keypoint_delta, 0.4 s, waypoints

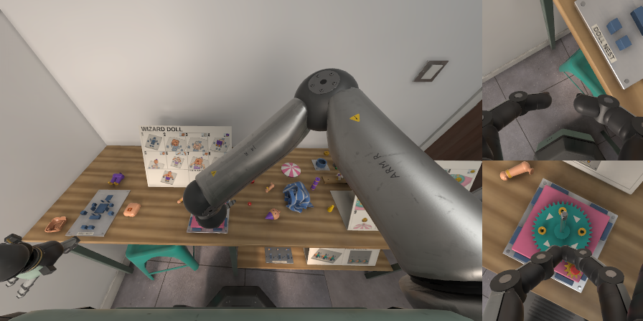R -120 558 291, -21 85 48, 87 -7 49, 0, tips 0 -8 145, 23 93 137, 0 3 146, -23 93 137. L -595 604 142, -36 89 26, 58 -1 82, 20, tips 0 20 129, 23 -103 129, 0 -18 130, -23 -103 129. Base. Head 0 46. Camera 676, 0 72 69, 100 0 0

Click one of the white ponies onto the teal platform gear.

R500503499t500506498i500505496m500492497r500504497 L500500501502500503497500496t500501500i500500501m500500500r500500500 B500500500
